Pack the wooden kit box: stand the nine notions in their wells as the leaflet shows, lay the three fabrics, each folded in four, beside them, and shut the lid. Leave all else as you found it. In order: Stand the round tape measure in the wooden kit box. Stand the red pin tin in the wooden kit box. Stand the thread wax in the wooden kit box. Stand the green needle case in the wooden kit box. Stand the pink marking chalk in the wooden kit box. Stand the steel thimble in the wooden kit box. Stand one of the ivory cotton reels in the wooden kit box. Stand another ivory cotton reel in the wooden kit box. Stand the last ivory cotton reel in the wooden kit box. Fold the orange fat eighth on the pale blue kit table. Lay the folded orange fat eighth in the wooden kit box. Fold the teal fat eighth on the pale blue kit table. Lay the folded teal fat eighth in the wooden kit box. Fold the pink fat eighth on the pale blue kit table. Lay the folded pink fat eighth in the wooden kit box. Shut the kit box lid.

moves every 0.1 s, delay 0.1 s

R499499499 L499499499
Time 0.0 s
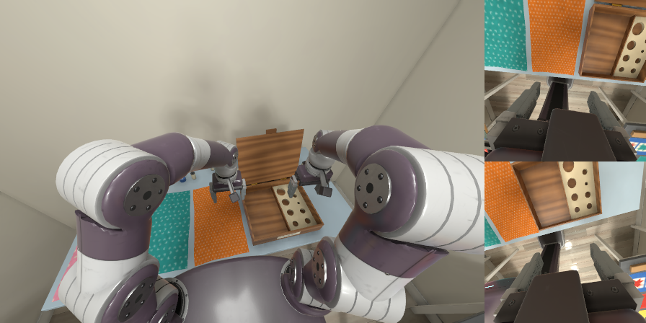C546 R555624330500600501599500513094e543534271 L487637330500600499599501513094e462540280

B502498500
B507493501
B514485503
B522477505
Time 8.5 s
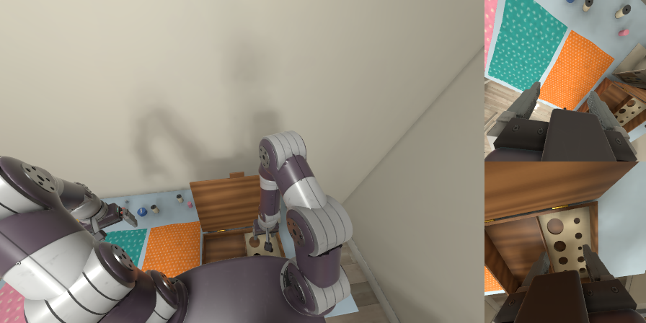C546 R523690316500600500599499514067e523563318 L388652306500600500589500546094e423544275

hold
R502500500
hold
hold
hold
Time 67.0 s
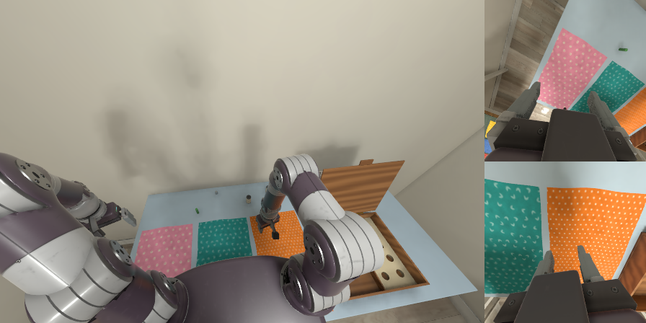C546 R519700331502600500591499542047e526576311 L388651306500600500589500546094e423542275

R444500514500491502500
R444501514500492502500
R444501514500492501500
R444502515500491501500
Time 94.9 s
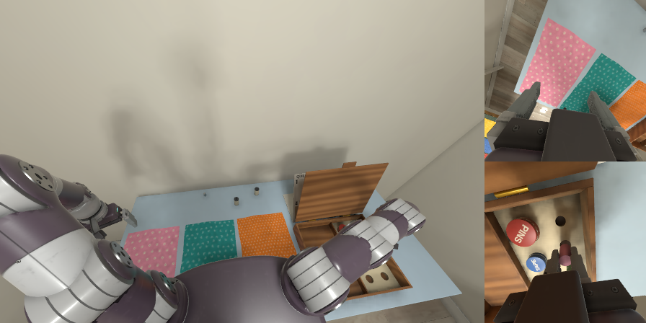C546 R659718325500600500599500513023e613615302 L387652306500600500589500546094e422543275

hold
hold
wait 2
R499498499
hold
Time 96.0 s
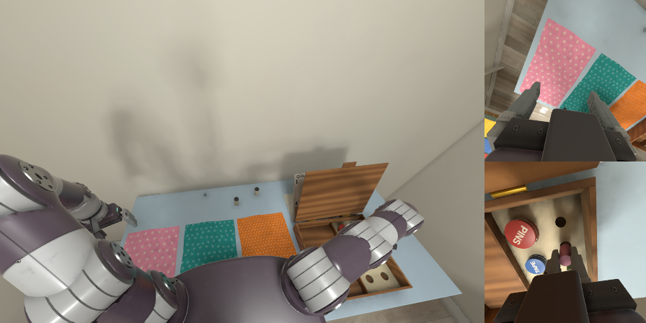C546 R659719325500600500599500513023e613615302 L387652306500600500589500546094e422543275

R499504500
R499505499
R499507499
R499507499
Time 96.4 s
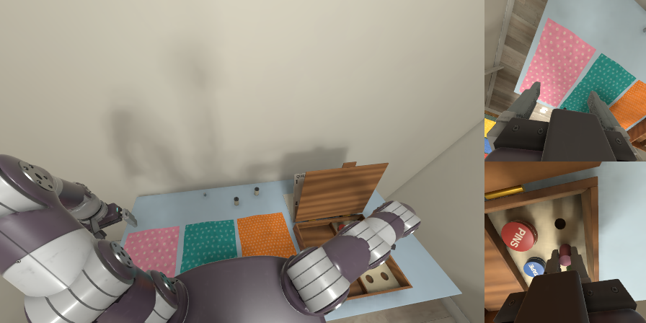C546 R659721326500600500599500513023e613618302 L387652306500600500589500546094e422543275

R499506499
hold
hold
R499499500
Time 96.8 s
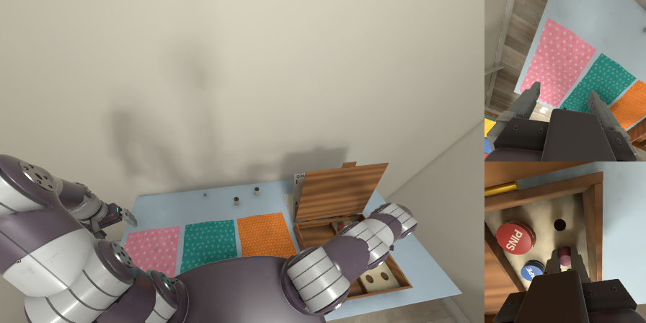C546 R659723325501600500599500513023e613620302 L387652306500600500589500546094e422543275

hold
hold
R500498499500500500514
hold
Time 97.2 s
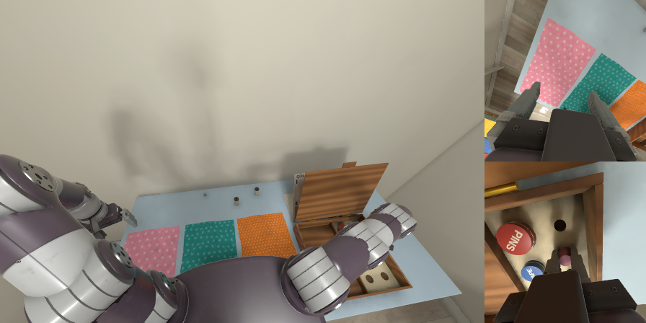C546 R659723326500600500599500513036e613620302 L387652306500600500589500546094e422543275

hold
hold
R499497499
R499489499
R499478500
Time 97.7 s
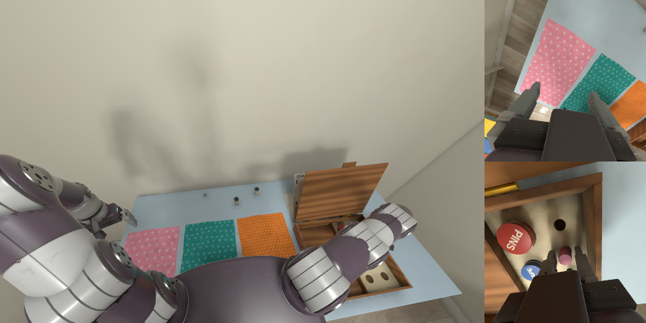C546 R659720325500600500599500513037e613618302 L387652306500600500589500546094e422543275

R499466500
R496458499
R486457498
R473463498
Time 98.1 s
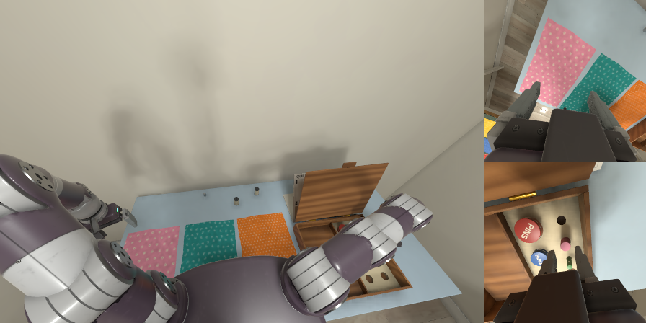C546 R656705325501600500599499513037e612602302 L387652306500600500589500546094e422543276

R459475497
R449488496
R444495495
R443497495
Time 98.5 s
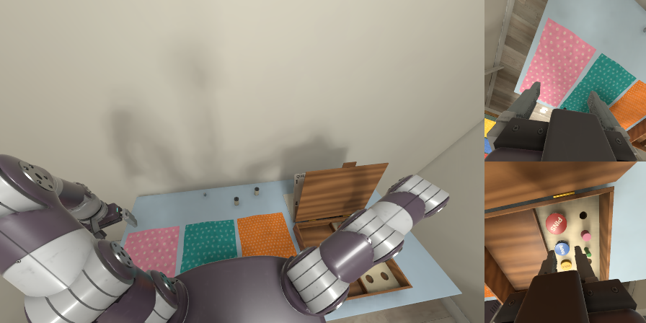C546 R636700324501600500599499513037e606585304 L387652306500600500589500546094e422543275

R442498496
R443498496
R443498496
R444498495
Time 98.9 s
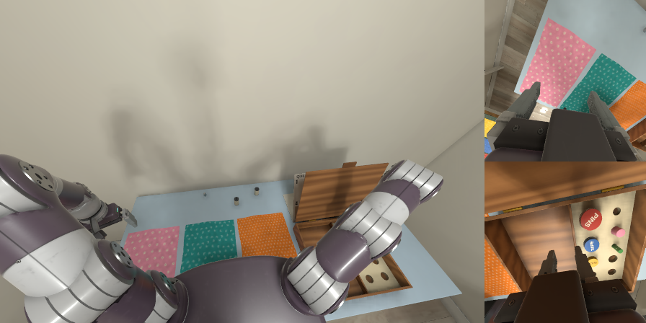C546 R615700323501600500599499513037e597577309 L387652306500600500589500546094e422543275

R445498495
R444499495
R443499495500499501500
R444498495
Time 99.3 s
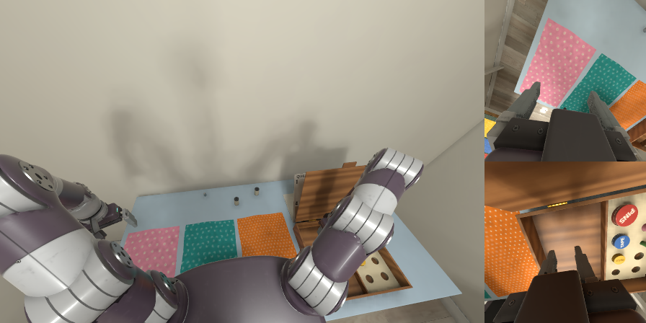C546 R593700322501600501599499514037e587574315 L388652306500600500589500546094e422543275

R444498495
R445499496
R445499497
R445499499
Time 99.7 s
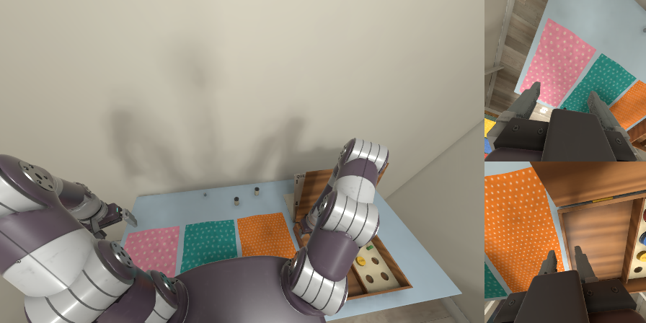C546 R570699321501600500599499514037e571573324 L388652306500600500589500546094e422543275

R445499504
R447500509
R450501516500499501500
R453501524500498501500
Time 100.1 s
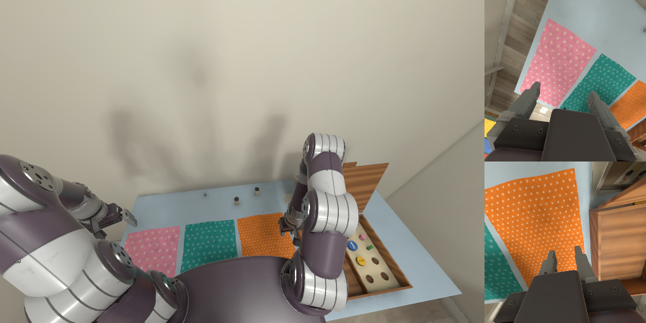C546 R545699326501600500599499515037e548573331 L388652306500600500589500546094e422543275

R457502532500497501500
R462502537500496502500
R467503542501496501500
R471503546501496501500
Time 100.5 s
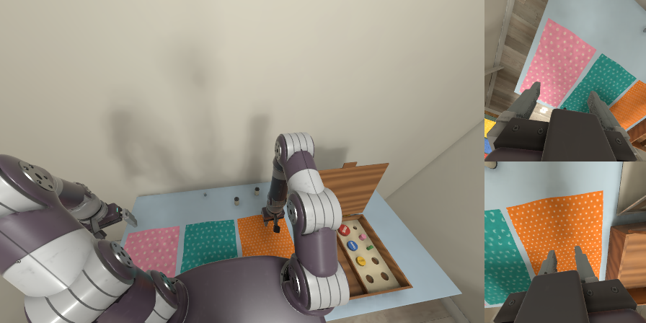C546 R529700342500600500598500519037e533574332 L388652306500600500589500546094e423543275

R472504546501496500500
R471504547501496501500
R473504548502497501500
R475505548503498502500
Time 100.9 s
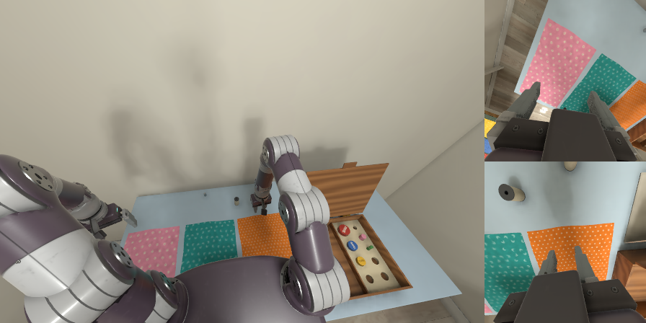C546 R518702362500600501597500524037e526580335 L388652306500600500589500546094e423543275

R478506547505498502500
R479507546507498502500
R480508547507498502500
R481507547507498502503
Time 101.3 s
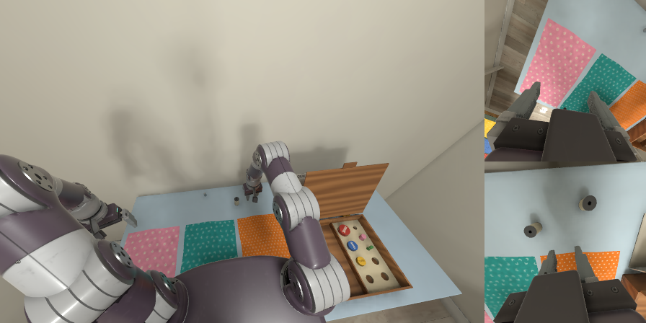C546 R509705381498600508596500527037e522589338 L388652306500600500589500546094e423543275

R482507544507498502500
R484506539506498502500
R487504531505499502500
R490503523504499502500
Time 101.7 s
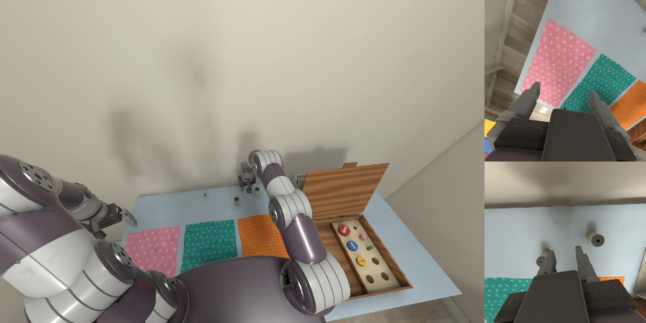C546 R503707396495599515596500529040e520600340 L388652305500600500589500546094e423543275

R495501513503499501500
R499500505
hold
hold
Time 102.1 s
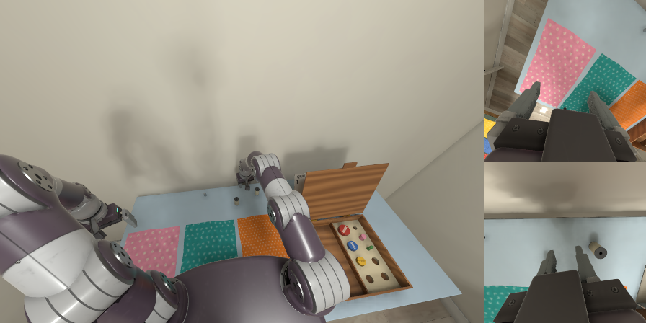C546 R502707398495598517596500530040e520603341 L388652305500600500589500546094e423543275

hold
hold
hold
R502500499
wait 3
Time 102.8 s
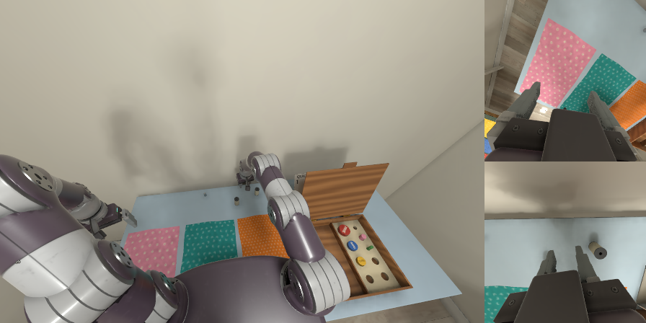C546 R502708398495598517596500529040e520603341 L388652305500600500589500546094e423543275

B500503500
B500511500
B500523500
B501536500
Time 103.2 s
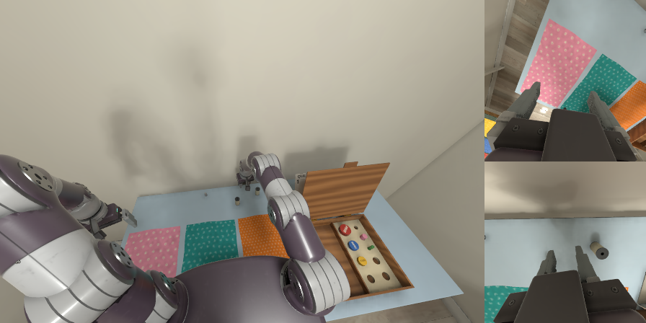C546 R501708398494598517596501529040e519603341 L387652305500600500589500546094e422543275

B501546500
B501555500
B501561500
B501564500
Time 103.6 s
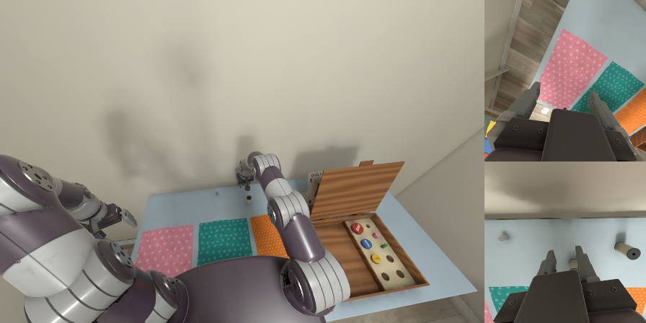C546 R502708398495598517596500530040e520603341 L388652305500600500589500546094e423543275

B501565500
B501562500
B500557500
B500550500
